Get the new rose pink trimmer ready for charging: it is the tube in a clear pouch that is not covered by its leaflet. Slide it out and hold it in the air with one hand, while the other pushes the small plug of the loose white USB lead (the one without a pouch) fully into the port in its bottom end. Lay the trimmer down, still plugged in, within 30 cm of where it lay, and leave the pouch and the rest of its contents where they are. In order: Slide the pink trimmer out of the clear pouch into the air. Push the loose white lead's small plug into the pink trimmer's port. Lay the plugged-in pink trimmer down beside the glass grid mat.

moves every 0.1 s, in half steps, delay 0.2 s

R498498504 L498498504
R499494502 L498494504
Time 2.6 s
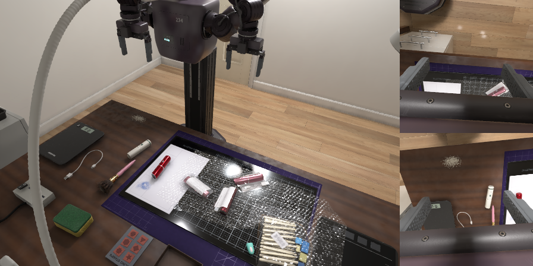C539 R441599486500600500587500451110e425519570 L542609479500600500587500451110e582537543

R501482503e502484496 L501482503e499482497
R500466504e500466496 L501466503e500466496
R500452504e501458498 L498452504e499456497
R498450504e503460499 L498448504e496456498
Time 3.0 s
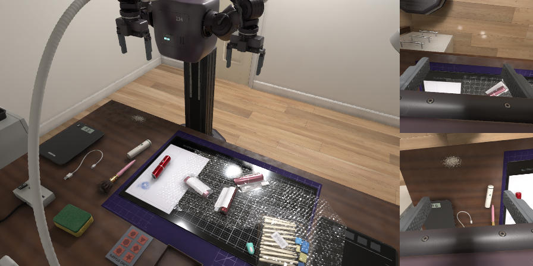C539 R441595486500600500587500451110e425515570 L542605479500600500587500451110e582533543

R499452502e504460497 L499450502e496456498
R499458502e502460496 L499456502e499458497
R499458502e502460496 L499458502e499458497
R500460504e500460496 L500460504e499460497
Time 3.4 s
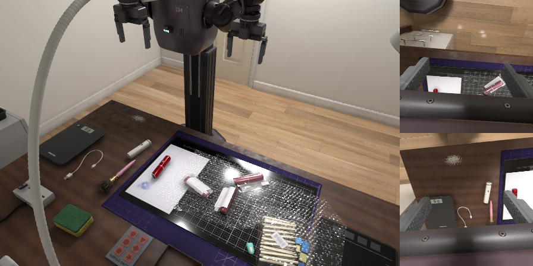C539 R441585486500600500587500451110e425506571 L542595479500600500587500451110e582524543

R500464504e498462495 L500464504e502462496
R498474504e497464492 L498472504e504466493
R498486504
hold
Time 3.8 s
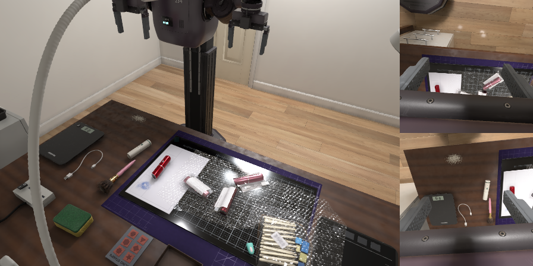C539 R441577486500600500587500451110e425497570 L542587479500600500587500451110e582515543

hold
hold
hold
hold
L501498503
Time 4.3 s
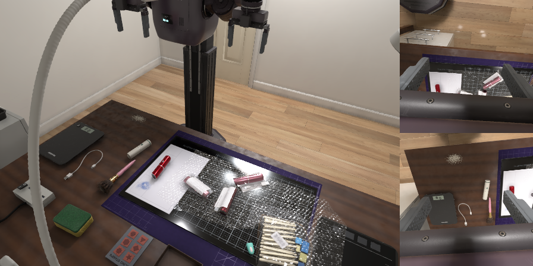C539 R441577486500600500587500451110e425497570 L542587479500600500587500451110e582515543

L501500498498504504500
L502500492498506508500
L504502487499508511500e517518488
L505506480499512515500e521526484
L505510476497518519500e526534484
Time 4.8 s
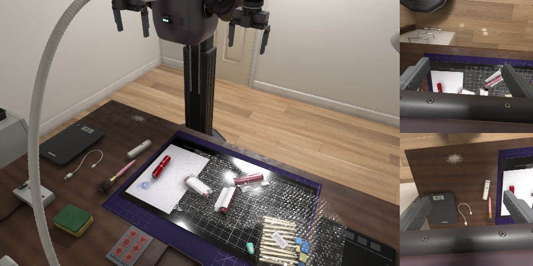C539 R441577486500600500587500451110e425497570 L543587477496600500585503448110e585517542

L507514472496520521500e527540482
L509520469495522522500e529546479
L511526465493526523500e530552477
L511534461490528524500e528556471
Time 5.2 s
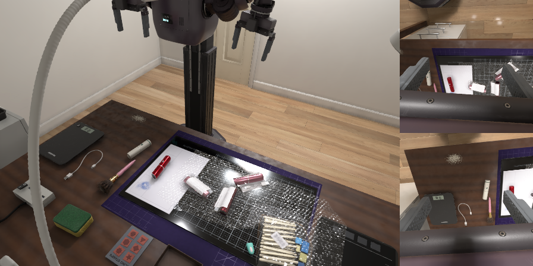C539 R441577486500600500587500451110e425497570 L544590472483599499578513439110e589523540

L509544460490530524500e524562465
L505554458488534523500e521566459
L501564458487538522500e515570452
L496574460486540520500e509570446
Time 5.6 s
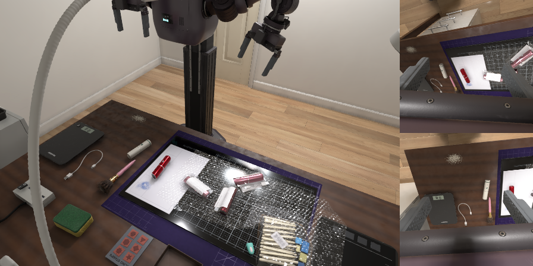C539 R441577486500600500587500451110e425497570 L547600461462593500556522420110e597540532

L488582461485544517500e501568440
L483586462482546513500e495568439
L479592467481548511500e487560437
L472592470480552508500e477554430
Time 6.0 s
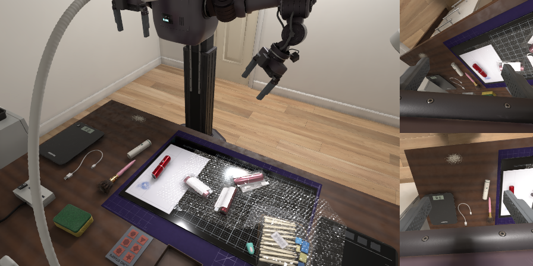C539 R441577486500600500587500451110e425497570 L546617452449586505524519405110e597555520

L471592472478556504500e467548427
L471588472476558499500
L474584476477558497500
Re502502496 L479574474476560495500e451524433
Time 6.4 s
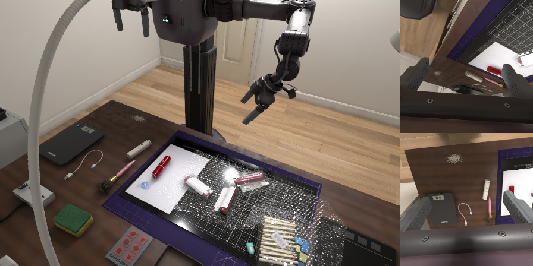C539 R441577486500600500587500451110e425496571 L540638444448585513482504402110e591566505

L488564471476562490500e446510435
L496550462473566487500e439502438
L505540462477562484500e439496443
L513526460479558483500e439490452
